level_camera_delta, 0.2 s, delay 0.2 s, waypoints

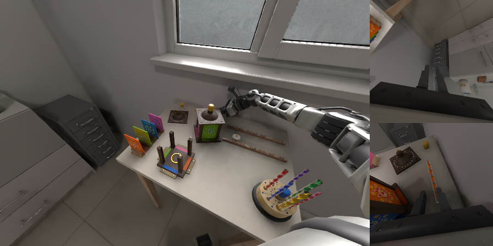R 176 433 551, -65 68 35, 50 3 87, 27. L -495 216 150, -15 82 55, -96 0 -27, 12. Base. Camera 472, 0 68 73, 100 0 0

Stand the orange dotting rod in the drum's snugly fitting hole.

R490503515505493503500 L500500500499500500500
